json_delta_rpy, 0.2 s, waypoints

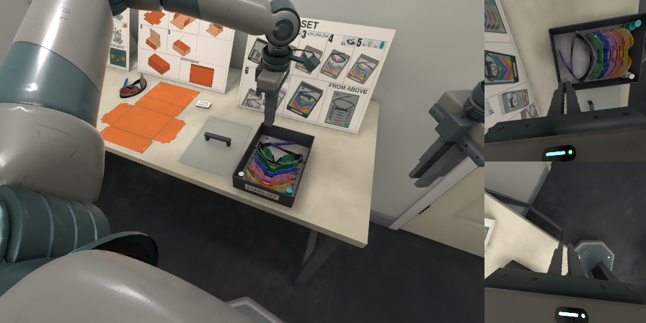R 547 -127 138, 0 0 -100, -82 -58 0, 12. L 603 246 84, 0 0 -100, -99 -15 0, 6. Base. Camera 121 41 524, 54 33 -77, 52 -85 0

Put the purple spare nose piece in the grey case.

{"right": {"position": {"x": -0.1, "y": 0.0, "z": 0.1}}, "left": {"position": {"x": 0.7, "y": -0.1, "z": -42.0}, "grip": 0.00}}
